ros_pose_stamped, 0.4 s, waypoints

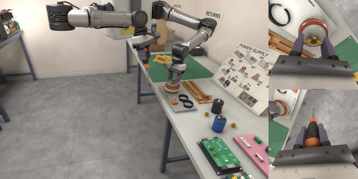R 453 -171 1136, 23 9 -97, 33 -94 -1, 29. L 451 57 944, 2 -15 -99, -99 -15 0, 48. Base. Camera 1098 -644 1429, -72 46 -52, 54 84 0
right_pose: {position: {x: 0.4531, y: -0.1712, z: 1.1359}, orientation: {x: -0.978, y: -0.165, z: -0.123, w: 0.028}}
right_gripper: {position: 0.0291}
left_pose: {position: {x: 0.4509, y: 0.0575, z: 0.9444}, orientation: {x: 0.755, y: -0.652, z: 0.058, w: 0.048}}
left_gripper: {position: 0.0478}
base: {forward: 0.0000, left: 0.0000, turn_left: 0.000}

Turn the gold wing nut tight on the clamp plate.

right_pose: {position: {x: 0.4529, y: -0.1711, z: 1.1361}, orientation: {x: -0.978, y: -0.165, z: -0.123, w: 0.028}}
right_gripper: {position: 0.0000}
left_pose: {position: {x: 0.4507, y: 0.0551, z: 0.9476}, orientation: {x: 0.757, y: -0.653, z: 0.001, w: -0.001}}
base: {forward: -0.0001, left: 0.0000, turn_left: 0.000}
